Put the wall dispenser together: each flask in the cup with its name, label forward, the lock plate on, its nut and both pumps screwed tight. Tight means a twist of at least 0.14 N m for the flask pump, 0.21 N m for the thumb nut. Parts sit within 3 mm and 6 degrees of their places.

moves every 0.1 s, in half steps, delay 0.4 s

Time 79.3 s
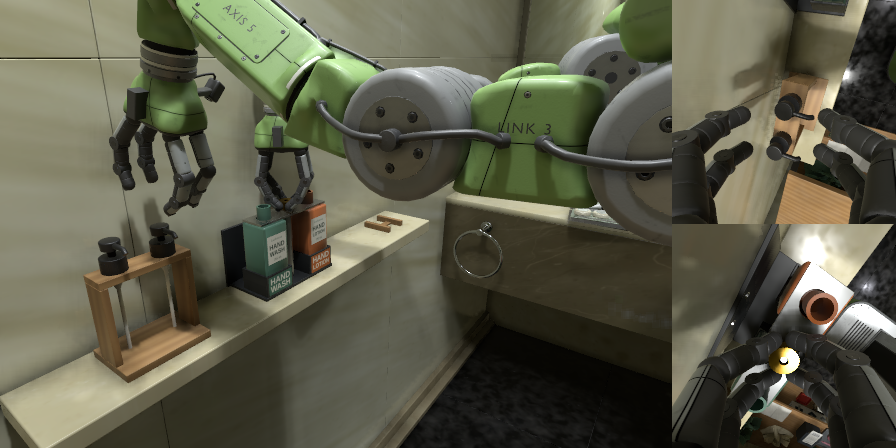C520 R478557440500600500600500492002t518491647i518509647m482508647r482490647e548516418 L443537391474595518583531455059t518537646i518462647m482463647r482537646e518512341

R504496501499612502500t499519489i500473483m500470481r500528482
R504496501500614500500t499522487i500470480m500468478r500531479
R503496499500614500500
R503496499500614500500m500467478e499486502
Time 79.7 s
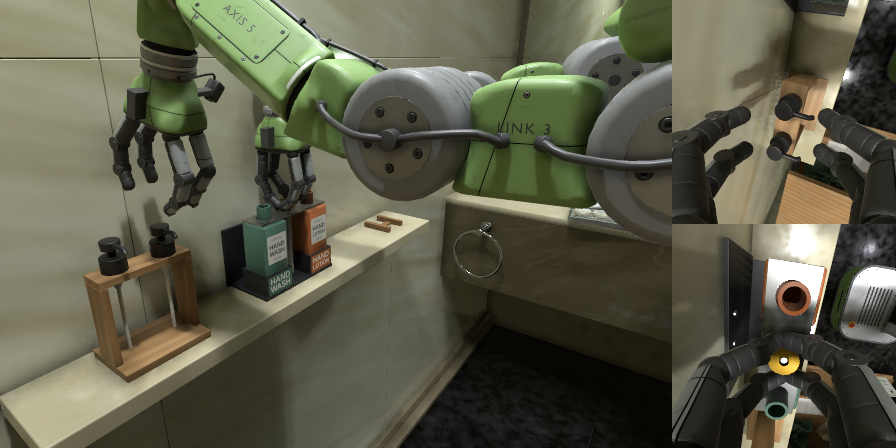C520 R477557440500600501583500445000t519494645i518505644m482506646r482496645e549514417 L443537391474595518583531455059t518537646i518462647m482463647r482537646e518512341

R503494499500612500500r500531479
R503496499500612500500
R503496499499612502500
R504494501499614502500
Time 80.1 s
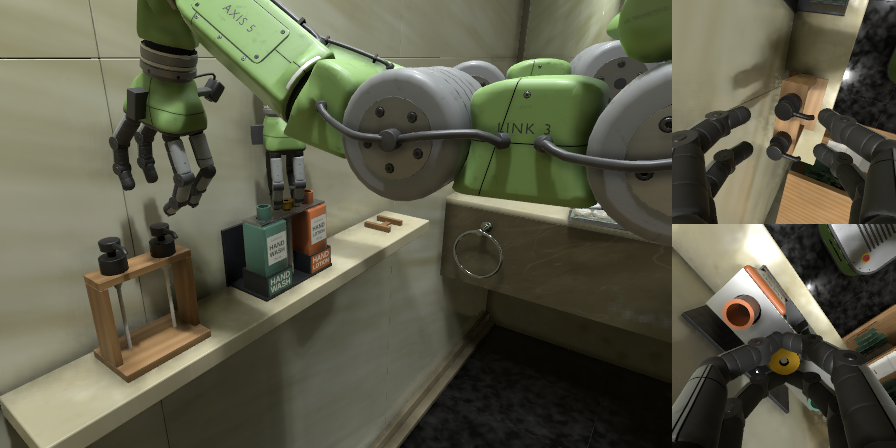C520 R478557440500600500517500402000t519494645i518504644m482506646r482496645e550510417 L443537391474595518583531455059t518537646i518462647m482463647r482537646e518512341

R504494501500614500500
R503496499500612500500
R503494499500612500500e499486502
R503494499500612500500
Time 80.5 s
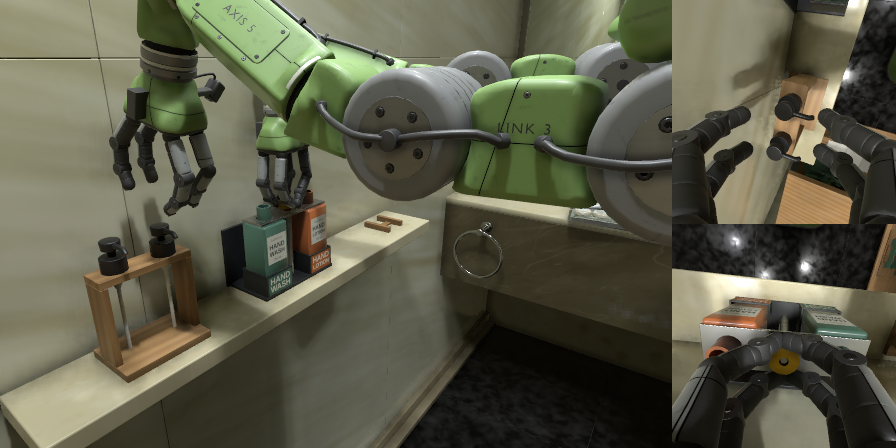C520 R478557440500600500441500419000t519494645i518504644m482506646r482496645e550507417 L443537391474595518583531455059t518537646i518462647m482463647r482537646e518512341

R503494499500614500500
R503494499502614501500
R504496501502614501500t500523486e499494502 Le496498502
R504496501500612500500m500466477
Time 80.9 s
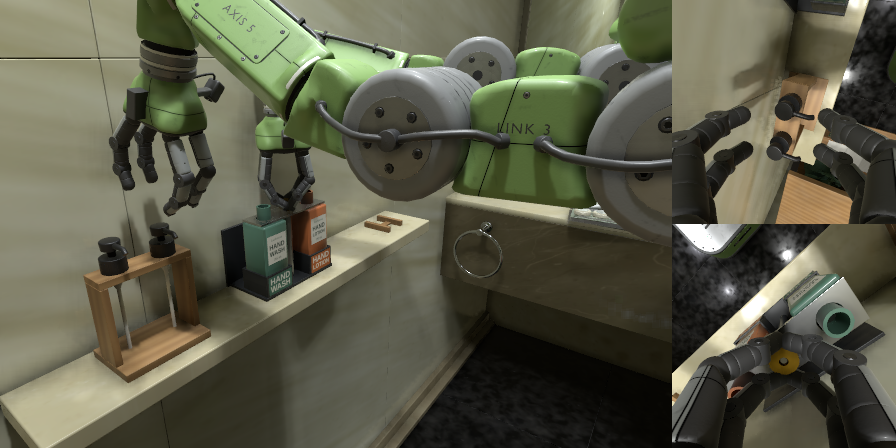C520 R478557440500600500401500487000t519494645i518504644m482505645r482498644e551503417 L443537391474595518583531455059t518537646i518462647m482463647r482537646e518512341

R504496501499614502500
R504496501499608502500
R503496499500570500500
Re494522501
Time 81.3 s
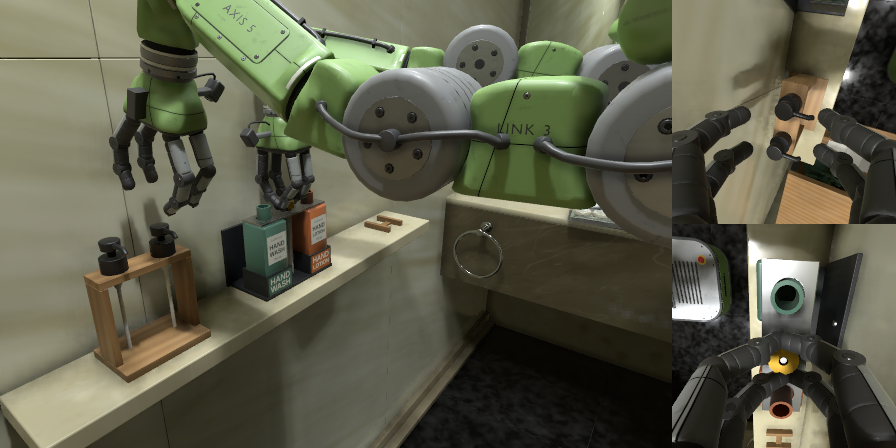C520 R477557440500600500422500562000t519494646i518503644m482508646r482499644e551500417 L443537391474595518583531455059t518537646i518462647m482463647r482537646e518512341

R503494499502506501500m500463475
Rr500525482
Rm500462475
Ri500474482m500463476r500524482
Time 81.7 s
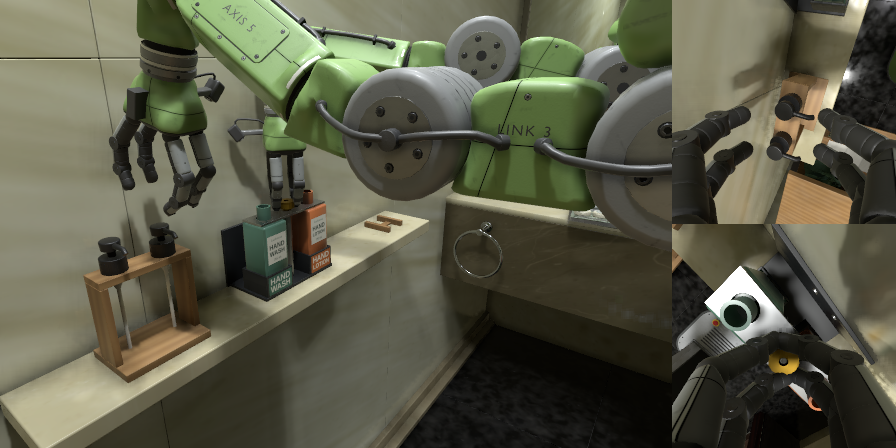C520 R478557441500600500480500598000t519492646i518500643m482510647r482502643e551498417 L443537391474595518583531455059t518537646i518462647m482463647r482537646e518512341

Rt500516491i500484490m500473484r500514490
Rt500499498i500505500m500495495r500493500
Rt500487500i500521503m500511499r500477503
R503494499500494500500t499487501i500525504m500513500r500473504
R504492498500460500500i500530505r500469505
R503490495500422500500t500495500i500532505r500466506
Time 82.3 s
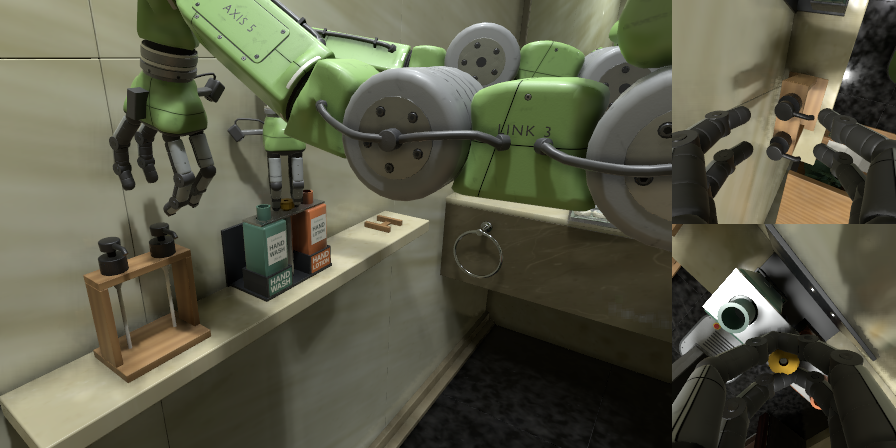C520 R478557441500600500480500598000t519491646i518500643m482511647r482502643e552499417 L443537391474595518583531455059t518537646i518462647m482463647r482537646e518512341

R505500496501400498500t500498500i500509501r500486502
R503502499501396498500i500498500m500501500r500501501
R502502501500396500500r500507500
R502500501500396500500i500495500
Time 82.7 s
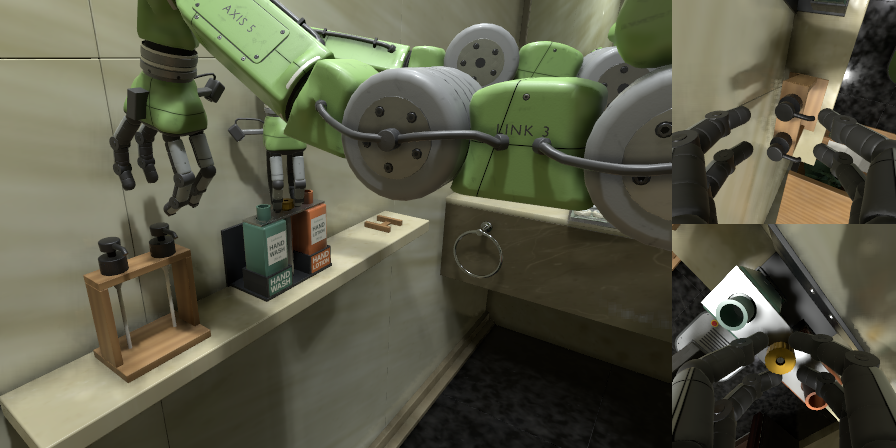C520 R477556441499600500470500595024t518478647i518518646m482521647r482483645e552499417 L443537391474595518583531455059t518537646i518462647m482463647r482537646e518512341

R504500501500394500500
R506498499500394500500r500502500
R504498498500394500500
R504498498501396498500
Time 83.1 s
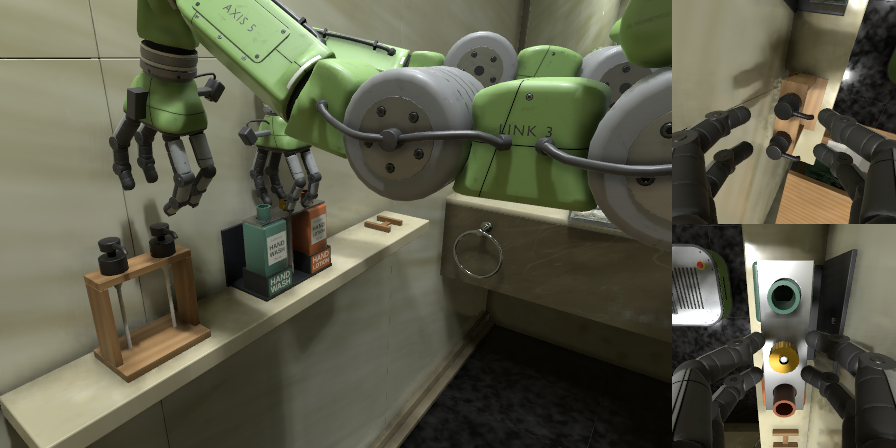C520 R477557440500600500414500551034t518476647i518526647m482524647r482473647e551503417 L443537391474595518583531455059t518537646i518462647m482463647r482537646e517512341

R503498499500396500500
R503502502500394500500
R503502502500394500500
R503500499502400501500
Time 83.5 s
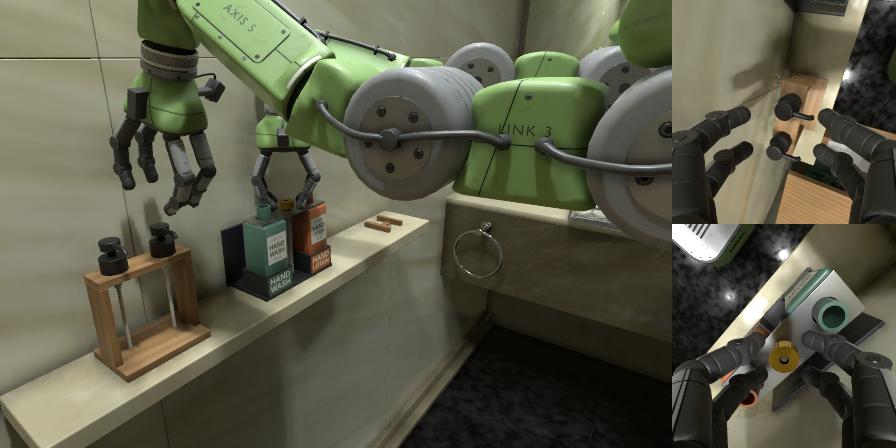C520 R478557440500600500403500478032t518476647i518524647m482524647r482476647e551506417 L443537391474595518583531455059t518537646i518462647m482463647r482537646e518512341

R498498499507436512500
R496498499509476523500
R496498499509496530500
R494496501511500531500
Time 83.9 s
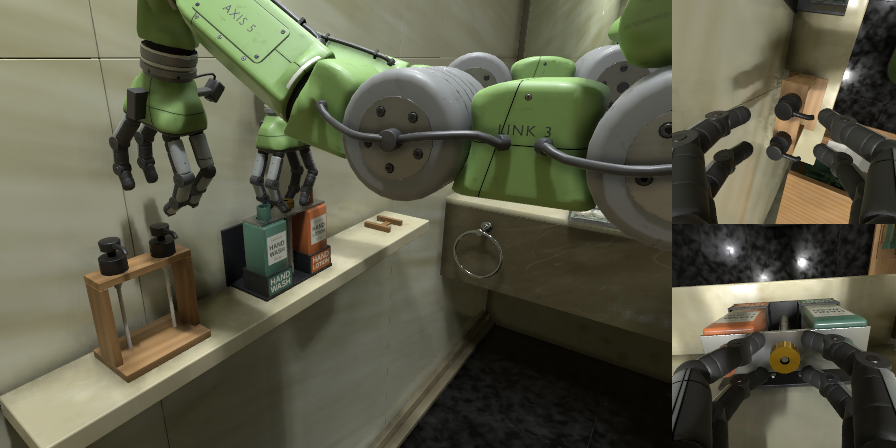C520 R478557441500600500452500412031t518476647i518523647m482524647r482477647e550509417 L443537391474595518583531455059t518537646i518462647m482463647r482537646e517512341

R493494503511500531500
R495494504509500530500
R498496503504500519500
hold
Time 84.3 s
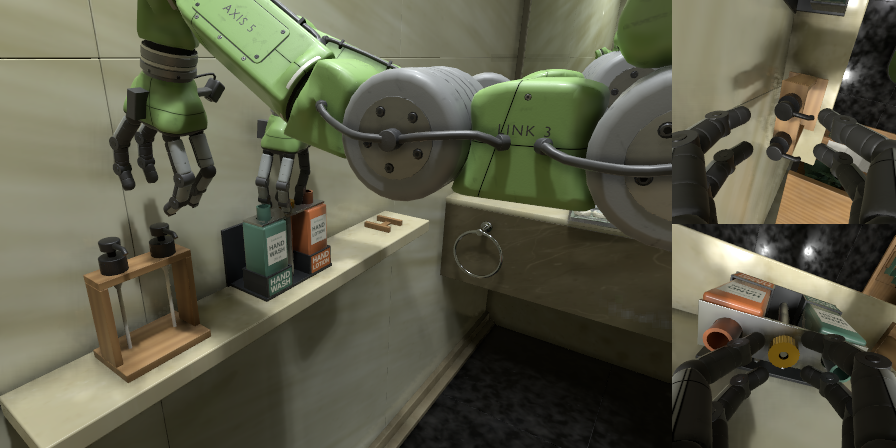C520 R476557441486599504470500405031t518476647i518523647m482523647r482477647e555516416 L443537391474595518583531455059t518537646i518462647m482463647r482537646e518512341

hold
hold
hold
hold
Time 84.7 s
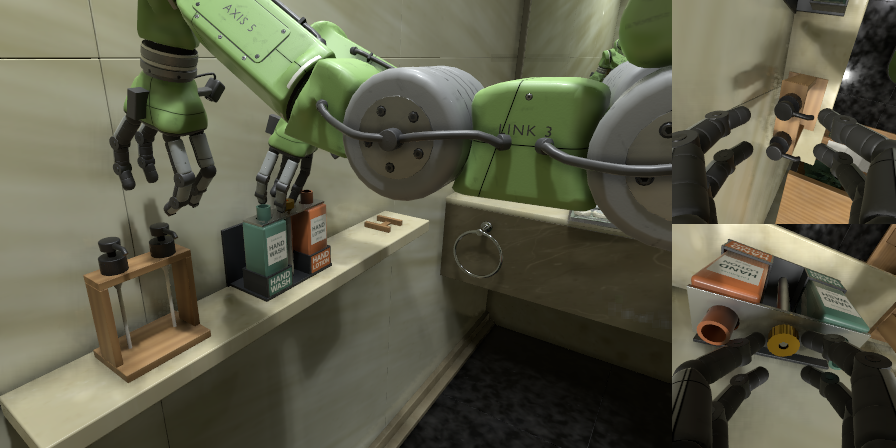C520 R474556442468594510470500405031t518476647i518523647m482524647r482477647e563525413 L443537391474595518583531455059t518537646i518462647m482463647r482537646e517512341

hold
R503500499
hold
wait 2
R503498499502502501500t500505500i500495500m500494500r500505500
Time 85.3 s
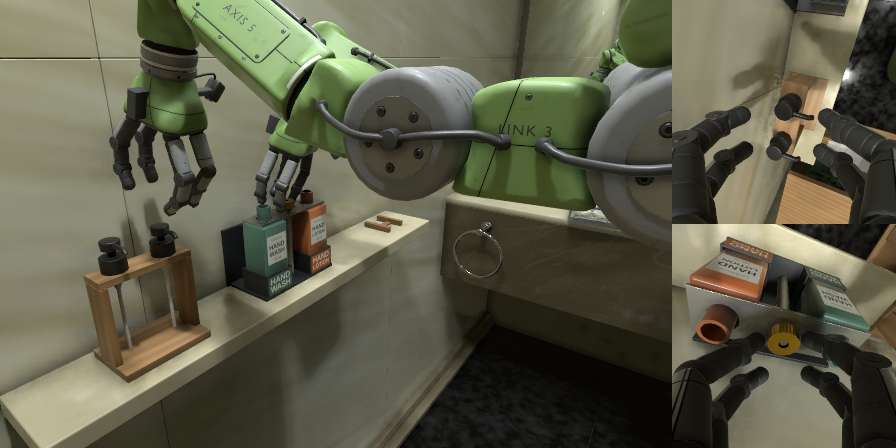C520 R474556442467594510470500405031t518476647i518523647m482524647r482477647e563525413 L443537391474595518583531455059t518537646i518462647m482463647r482537646e517512341

hold
R501498498t500505500i500495500m500494500r500506500
R501500498500502500500i500499500m500494500r500506500
Rt500500499m500494500r500506500
R502500501m500494500r500506500
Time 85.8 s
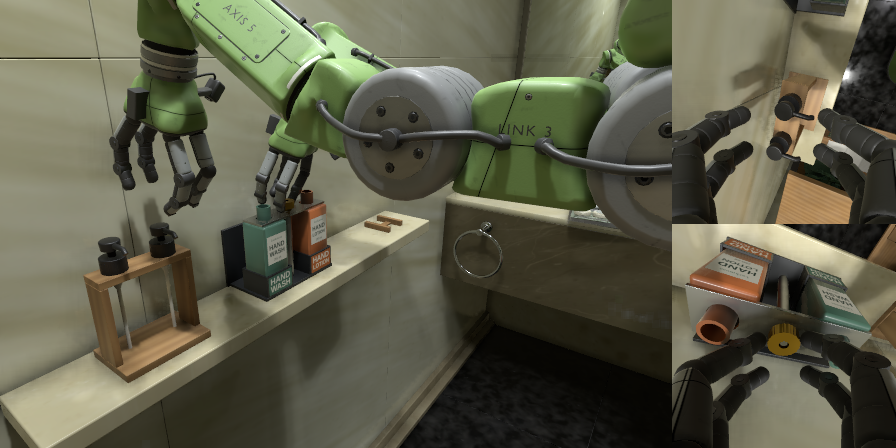C520 R474556442467594511469500405027t518479647i518521647m482521647r482479647e563525413 L443537391474595518583531455059t518537646i518462647m482463647r482537646e517512341

Rm500494500r500506500
R503498499500502500500m500494500r500506500
Rt500499501m500494500r500506500
R503500499500502500500m500494500r500506500
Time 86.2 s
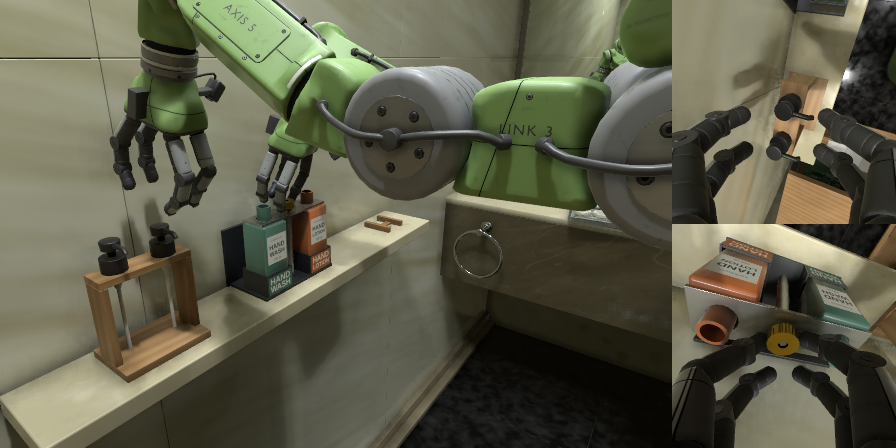C520 R474556442467594511468500405024t518480647i518520647m482514647r482486647e563525413 L443537391474595518583531455059t518537646i518462647m482463647r482537646e517512341

Rt500510497i500485495m500486493r500514493
R503498499500502500500t500521491i500471486m500474483r500526483
R502498501t500522490i500469484m500472480r500528480
Rt500514494i500479491m500481489r500519489
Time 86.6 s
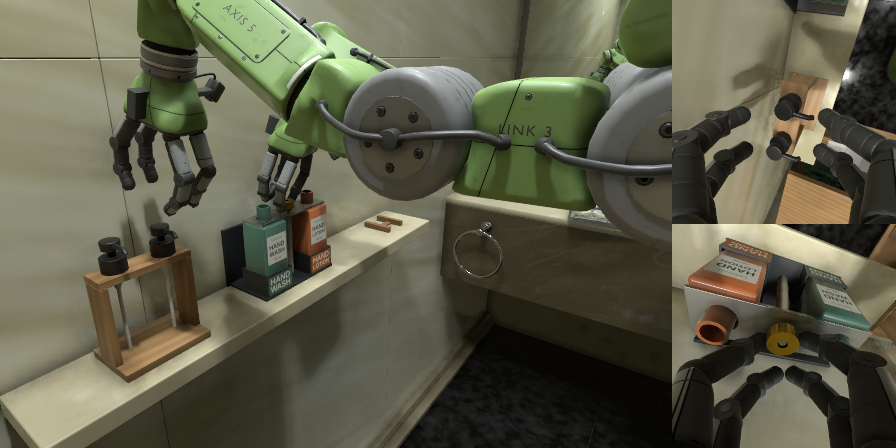C520 R474556442468594511468500405026t518479647i518520647m482508647r482492647e563525413 L443537391474595518583531455059t518537646i518462647m482463647r482537646e517512341

Rt500514494i500478491m500480489r500519489
Rt500517493i500474488m500477486r500523486
Rt500511496i500482493m500484492r500516492
hold
R503498499500504500500t500514494i500478491m500480489r500519489
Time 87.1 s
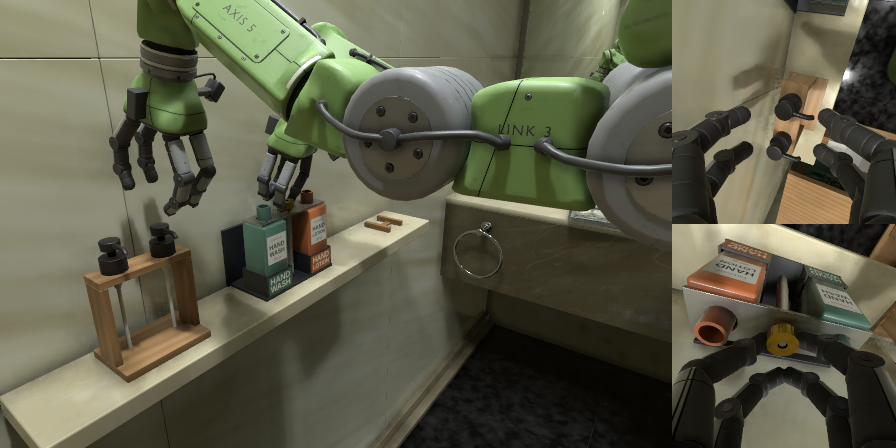C520 R474556442468594511467500406021t518481646i518518646m482505645r482495645e563525413 L443537391474595518583531455059t518537646i518462647m482463647r482537646e517512341

R503498502500516500500t500518493i500474488m500476486r500523486
R505498503500528500500t500516493i500476489m500478487r500522487
R505498503500534500500t501513495i500479492m500482490r500518490
R505498503502536501500t501514494i500478490m500480488r500519489
R505498503502536501500t501517493i500474488m500476486r500523486
R505498503500536500500t500521491i500470485m500473483r500527483
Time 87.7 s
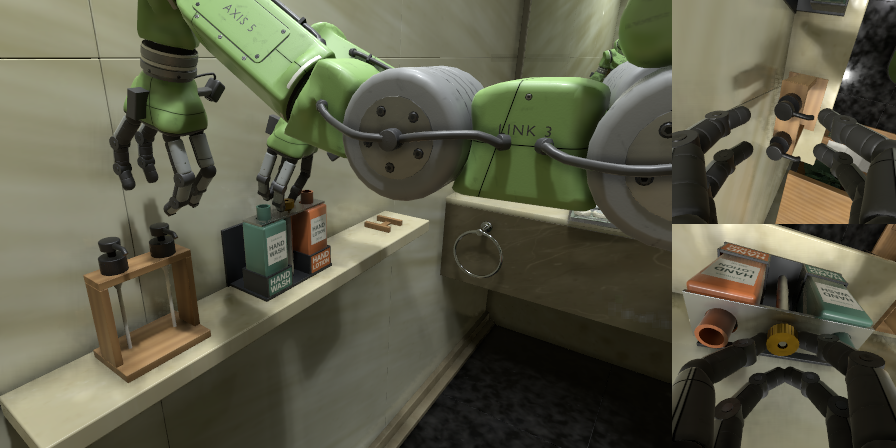C520 R474556442469594514460500408021t518481646i518518646m482505645r482495645e563524413 L443537391474595518583531455059t518537646i518462647m482463647r482537646e517512341

R505498503500538500500t501523489i500467483m500470480r500530480
R507498504500538500500t501526487i500464479m500467476r500533476
R507496504500536500500t501527486i500462478m500465475r500534475
R507498504500536500500
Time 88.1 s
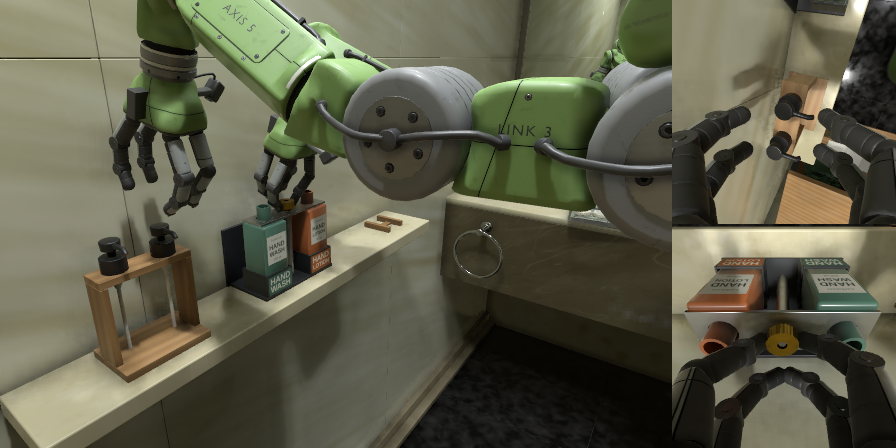C520 R474556443473594522438500421021t518481646i518518646m482505645r482495645e562524411 L443537391474595518583531455059t518537646i518462647m482463647r482537646e517512341

R508498503500538500500m500466475
R508496503500538500500
R508496498500536500500
R510496495500536500500
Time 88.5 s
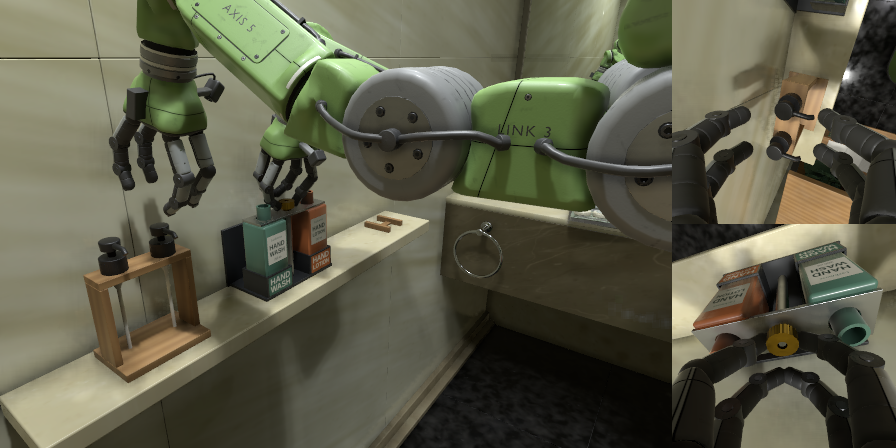C520 R475556444479594527421500439020t517481646i518518646m482505645r482495645e560522410 L443537391474595518583531455059t518537646i518462647m482463647r482537646e517512341

R510496495500536500500
R510496495498536499500
R503496495500492500500
hold
